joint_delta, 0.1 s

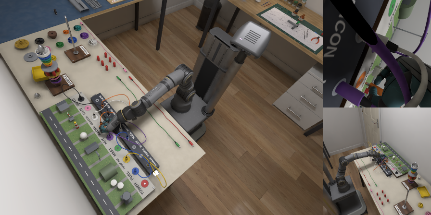R joints -1 16 2 86 -56 25 -9, 640 -63 55, 42 -76 -50, 87 50 -4, 3, tips 15 27 91, 15 47 92, 6 38 54. Torso joints 231. Base. Camera 805 411 987, -43 -33 -84, -75 65 13

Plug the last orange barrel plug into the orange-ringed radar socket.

R500500500500499500501497t501506497i501495497m500500499
